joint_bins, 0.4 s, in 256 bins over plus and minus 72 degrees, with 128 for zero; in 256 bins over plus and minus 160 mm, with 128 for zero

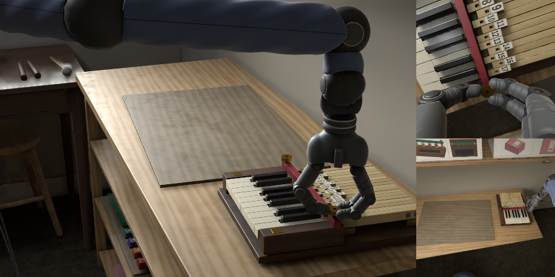R joints 94 60 -103 50 -85 7 106, 787 -840 77, -1 1 -100, 89 -45 -1, 10, tips 0 -17 158, 15 15 160, -15 15 159. Torso joints 680. Base. Camera 173 -1884 714, 30 88 -37, 94 -33 -1

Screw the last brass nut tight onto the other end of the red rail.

127 128 131 128 127 127 198 0 128 128 128 128 128 128 128 128 128 127 128 128 128
